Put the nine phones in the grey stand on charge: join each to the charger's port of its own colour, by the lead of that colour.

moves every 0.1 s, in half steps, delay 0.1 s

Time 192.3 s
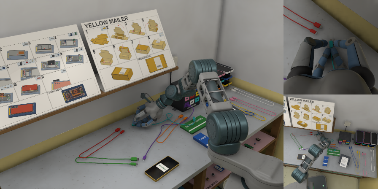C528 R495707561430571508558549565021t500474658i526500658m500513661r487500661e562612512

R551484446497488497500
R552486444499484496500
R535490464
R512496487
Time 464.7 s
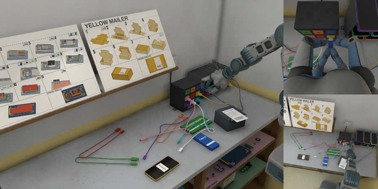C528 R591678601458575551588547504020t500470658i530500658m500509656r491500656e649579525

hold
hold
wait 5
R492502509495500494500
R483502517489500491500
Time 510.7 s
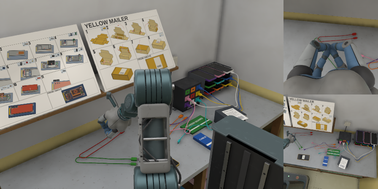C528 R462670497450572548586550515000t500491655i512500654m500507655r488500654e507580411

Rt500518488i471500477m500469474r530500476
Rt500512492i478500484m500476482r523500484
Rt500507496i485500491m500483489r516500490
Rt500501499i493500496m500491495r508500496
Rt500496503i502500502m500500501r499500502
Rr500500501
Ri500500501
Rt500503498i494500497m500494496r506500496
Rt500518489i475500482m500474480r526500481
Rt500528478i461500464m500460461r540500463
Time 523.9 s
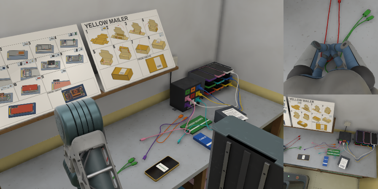C528 R455709452495576565575546452000t500492655i509500655m500507657r491500656e463591389

R557500474497512500500e531494475
R539494484e526496475
R507482496499504499500e512488465
R484464506e506484449
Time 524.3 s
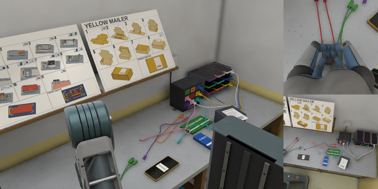C528 R466708446500577564570546446000t500492655i509500655m500507657r491500656e469590384

R475446511e509478438
R480440510e514474440
R484446509
R487464506t500529477i457500460m500454455r544500459
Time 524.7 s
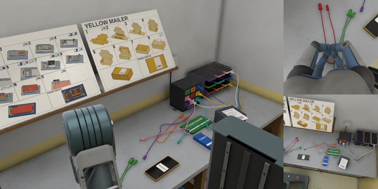C528 R463698448501577564570545445000t500492655i509500655m500507657r491500656e471586372

R493484504t500524482i463500468m500460464r538500467
R499496501t500519487i469500477m500466473r532500476
Rt500514491i477500484m500474481r524500483
Rt500508495i485500490m500482488r516500490
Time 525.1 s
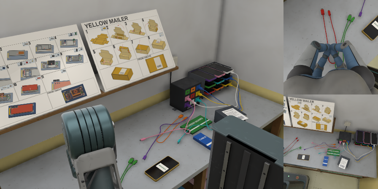C528 R461694449501577564570545445000t500491655i510500656m500508657r490500656e472584369

Rt500502498i494500496m500491494r507500495
Rt500499500i499500499m500497498r501500499
Rt500499500i499500499
hold
Rt500501500
hold
hold
hold
hold
hold
Rt500502499
hold
hold
Rr502500498
hold
Rm500496498
hold
Rr503500499
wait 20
Rr504500499
hold
hold
R496504522501498501500t500501500i499500499m500498498r501500499
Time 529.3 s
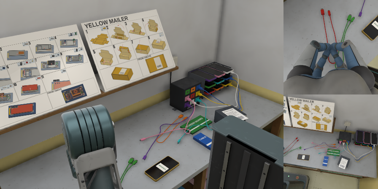C528 R461694449501577564570545445002t500489656i513500656m500510658r487500657e472584369

R490508546503494500500t500494501i506500501m500507500r494500500
R486510566503492500500t500487501i514500501m500516500r486500500
R483510577504490502500t500485501i515500501m500518500r484500501
R484510581504490502500r489500500
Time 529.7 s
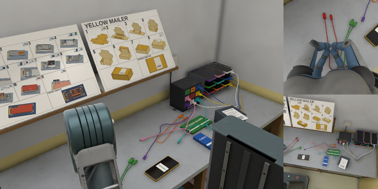C528 R459695457498576565572546448012t500484657i518500657m500515658r483500657e471586376

R484510581506490500500i505500500m500506500r495500500
R482510580506490500500t500499500i501500500r499500500
R483510577504490502500i499500500r501500500
R488508564504492502500m500499500
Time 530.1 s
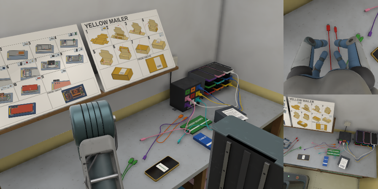C528 R455697474494574567576548455035t500473658i528500657m500528658r472500657e471592389

R490506546504494502500
R493504528t500501500i499500500
R496502517501496501500m500499500
R498500507r501500500
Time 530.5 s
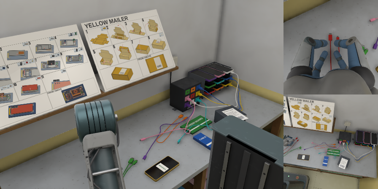C528 R453699486490572568577549459034t500474658i527500657m500527658r473500657e471596397

Rm500499500
hold
hold
hold
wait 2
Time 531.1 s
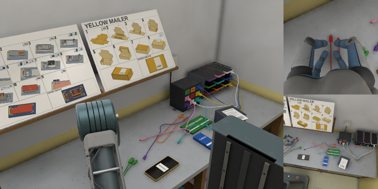C528 R453699486489572568577549460033t500474658i527500657m500526657r474500657e471596397

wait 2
R497514518t500505500i496500501m500495500r503500501
R495526534i491500501r509500501
R497520527t500505500i495500500m500495500r504500500
R498506510t500505500i494500500m500495500r505500500
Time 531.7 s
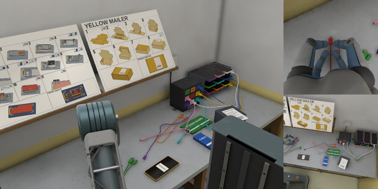C528 R452702491489572568577549460025t500478658i522500658m500522658r478500658e471598401

R500498500t500504498i493500497m500494497r506500497
R500502503t500515492i477500488m500478488r523500488
R499514514t500505497i492500496m500492496r508500496
R497524524t500512494i482500489m500482490r517500490
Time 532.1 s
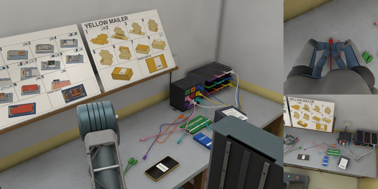C528 R452703492489572568577549460005t500488654i510500653m500511653r490500653e470600402

R496526522t500505498i492500495m500491496r507500496
R496520514501500499500t500499502i501500501m500500501r499500501
R499512511t500492504i508500504m500509504r491500505
R498508510t500496502i503500502m500503502r496500502
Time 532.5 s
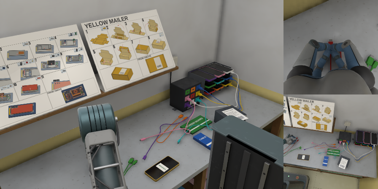C528 R451708496490572569578549460006t500487655i511500654m500512654r489500654e470604407

R498504507t500497502i505500503m500504503r495500503
R499502501
Rm500503502r497500502
Rm500503502r497500502
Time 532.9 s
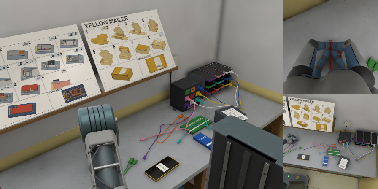C528 R451708497490572569578549461013t500483658i516500657m500515656r485500656e469605408

Rm500504502r496500502
hold
Rt500489500i509500500m500488497r512500497
Rt500487500i509500499m500485494r514500495
Ri509500499
Ri508500500m500492496r508500496
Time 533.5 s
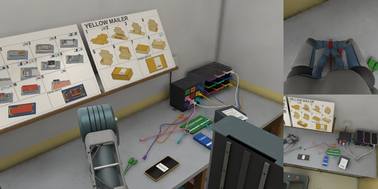C528 R451709497490572569578549461016t500475658i522500657m500510656r489500656e469605408

hold
Rr507500497
Rm500493497
Ri501500500
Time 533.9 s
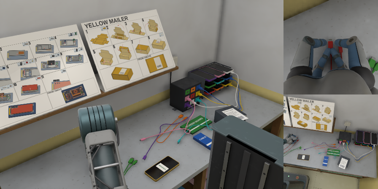C528 R451708497490572569578549461021t500470658i530500657m500510656r490500657e469605408

Rm500494497
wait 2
R500496500
R500492500
R500488500
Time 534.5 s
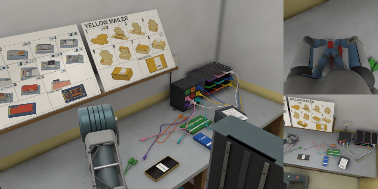C528 R451708497490572569578549461020t500470658i530500657m500509656r490500657e469605408

R500488500m500494497
R500490500
R500494500r505500498
R500496500
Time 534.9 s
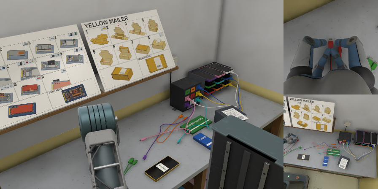C528 R451706497490572569578549461020t500470658i530500657m500509656r491500656e470604407

hold
hold
hold
R502486487
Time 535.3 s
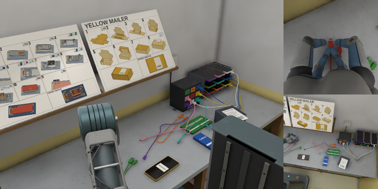C528 R451705497490572569578549461020t500470658i530500657m500509656r491500656e470604407

R504470475
R508456466
R512448462500502500500
R518434457501504501500
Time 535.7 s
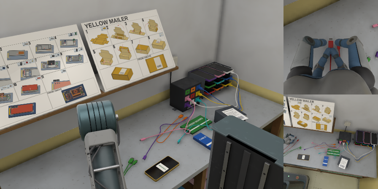C528 R452699492489572569578549461020t500470658i530500657m500509656r491500656e471599402

R524424452503506500500
R529416451503506500500
R527412455503506500500
R522406462504508499500
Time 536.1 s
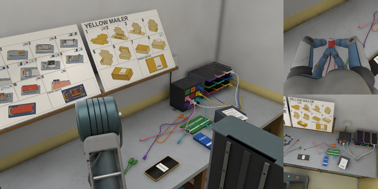C528 R457682482492570571576551459020t500470658i530500657m500509656r491500656e474588387

R517400471506508500500
R511394482506508500500
R506390492507510499500
R503388497508510501500
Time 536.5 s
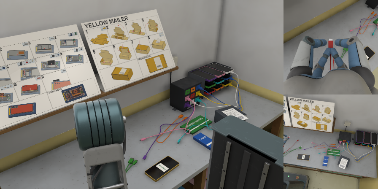C528 R461660476495567574573553457020t500470658i530500657m500509656r491500656e478580370

R501386499508510501500
R503386500510510499500
R500386500510508499500
R501388499510508499500
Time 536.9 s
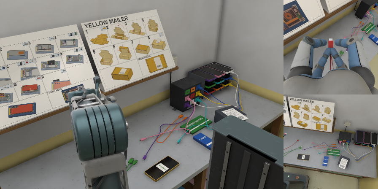C528 R462636476501561579570556456020t500470658i530500657m500509656r491500656e480577359

R504388499508510501500
R504392496507510499500
R506396492509508498500
R508402482509506498500
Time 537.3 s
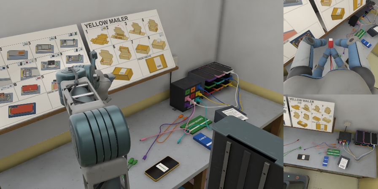C528 R462612475506557582567558455020t500470658i530500657m500509656r491500656e481576355

R511408477507504499500
R513418470507502499500
R516426467506502500500
R516430464506500500500
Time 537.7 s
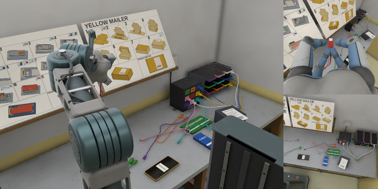C528 R465593470509552585567560456020t500470658i530500657m500509656r491500656e482575351

R516434464506500500500
R515446471504500499500
R508462479
R505476488501500499500
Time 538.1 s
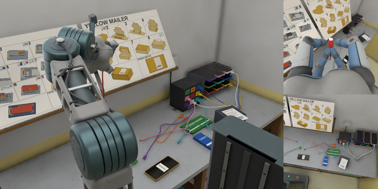C528 R468580463508549587567562459020t500470658i530500657m500509656r492500656e483575347

R503486495
R503494497
R500498500500502500500
R500500500
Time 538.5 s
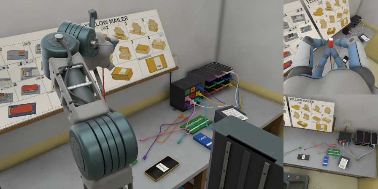C528 R469578461508549587567562459020t500470658i530500657m500509656r492500656e483575347

hold
hold
hold
hold
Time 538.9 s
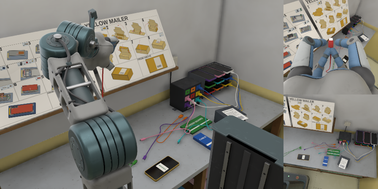C528 R469578461509549587567562458020t500470658i530500657m500509656r492500656e483575347

hold
hold
hold
hold
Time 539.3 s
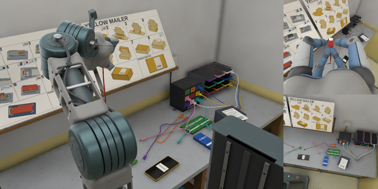C528 R469578461509549587567562458020t500470658i530500657m500509656r492500656e483575347

hold
hold
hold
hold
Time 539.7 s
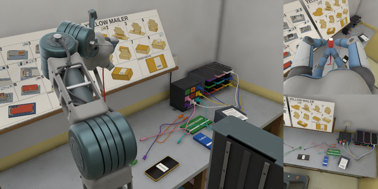C528 R469578461509549587567562458020t500470658i530500657m500509656r492500656e483575347

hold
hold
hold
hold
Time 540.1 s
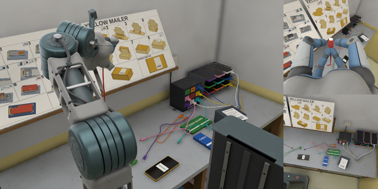C528 R469578461509549587567562458020t500470658i530500657m500509656r492500656e483575347

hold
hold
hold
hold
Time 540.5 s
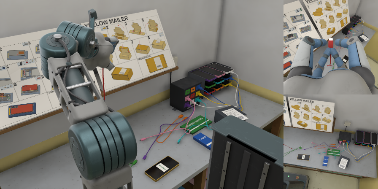C528 R469578461509549587567562458020t500470658i530500657m500509656r492500656e483575347

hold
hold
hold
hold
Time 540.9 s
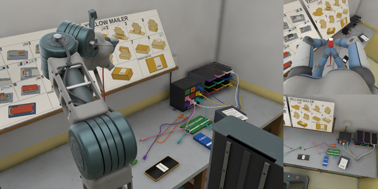C528 R469578461509549587567562458020t500470658i530500657m500509656r492500656e483575347

B496500500
B488500500
B478500500
B468500500
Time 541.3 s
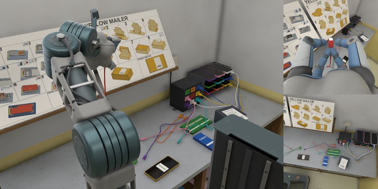C528 R471578463509549587567562459020t500470658i530500657m500509656r492500656e485575349

B459500500
B452500500
B445500500
B440500500
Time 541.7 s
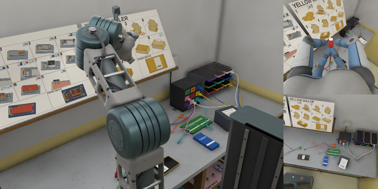C528 R486578476509549587567562459020t500470658i530500657m500509656r492500656e498575360

B437500500
B435500500
B434500500
B436500500
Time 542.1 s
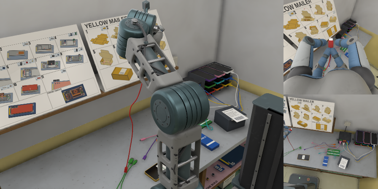C528 R508578494509549587567562459020t500470658i530500657m500509656r492500656e520575378

B439500500
B443500500
B448500500
B455500500
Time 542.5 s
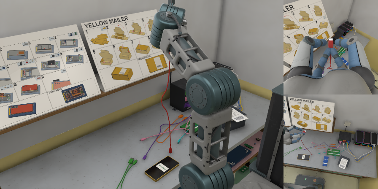C528 R529578512509549587567562459020t500470658i530500657m500509656r492500656e541575396

B463500501
B473500501
B482500500
B492500500
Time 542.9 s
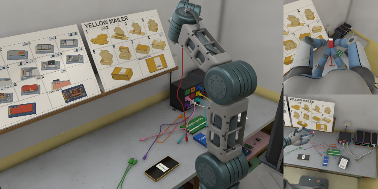C528 R541578522509549587567562459020t500470658i530500657m500509656r492500656e554575406

hold
hold
hold
hold
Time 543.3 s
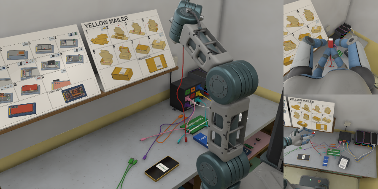C528 R541578522509549587567562459020t500470658i530500657m500509656r492500656e556575408

hold
hold
hold
hold
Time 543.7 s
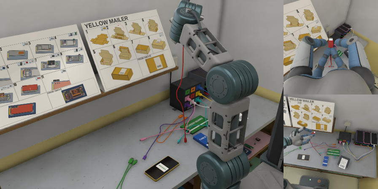C528 R541578522509549587567562459020t500470658i530500657m500509656r492500656e556575408

hold
hold
hold
hold
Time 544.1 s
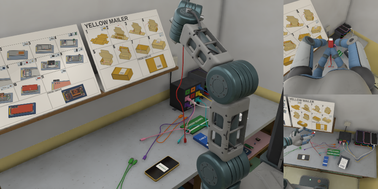C528 R541578522509549587567562459020t500470658i530500657m500509656r492500656e556575408

hold
hold
hold
hold
R501504480500502500500
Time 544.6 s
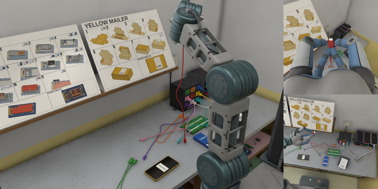C528 R541578522509549587567562459020t500470658i530500657m500509656r492500656e556575408

R502506460500506500500
R503506449500508500500
R503510452500508500500
R503514455500508500500
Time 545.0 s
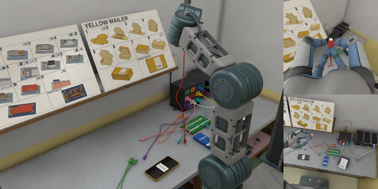C528 R541579513512548587565562456020t500470658i530500657m500509656r492500656e557575401

R504518456500508500500
R504524465497506500500
R506532476497506500500
R505538485
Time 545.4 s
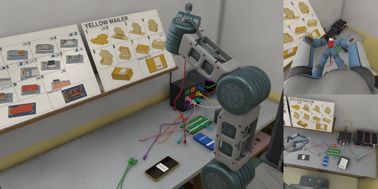C528 R542583506516549586563562453020t500470658i530500657m500509656r492500656e559575397

R506540489499504501500
R507540496
R510542505497502500500
R515544514496502498500
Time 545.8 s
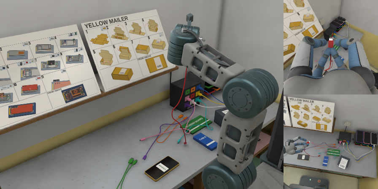C528 R544592504518550585562562451020t500470658i530500657m500509656r492500656e562575393

R517544522496502501500
R517540528496500501500
R517534528496500501500
R513524518
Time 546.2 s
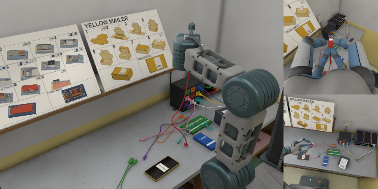C528 R547601509519552583561560449020t500470658i530500657m500509656r492500656e562575393

R508514509
R503504503
hold
hold
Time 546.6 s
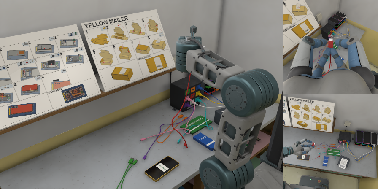C528 R549604511519553583561560448020t500470658i530500657m500509656r492500656e562575394

R500500500
hold
hold
hold
R489486491500494500500
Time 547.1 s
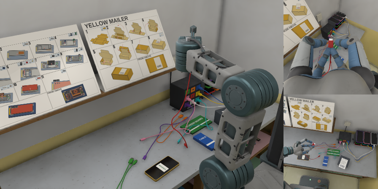C528 R549604511519553583561560448020t500470658i530500657m500509656r492500656e562575394

R476472482501488499500
R468462475503486500500
R465460475503486500500
R465460475503486500500
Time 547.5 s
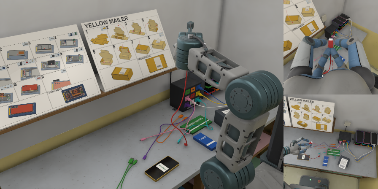C528 R543598507512552585565561454020t500470658i530500657m500509656r492500656e564576392

R466464474503486500500
R466468474501488499500
R468472475501492499500
R468480475501494501500
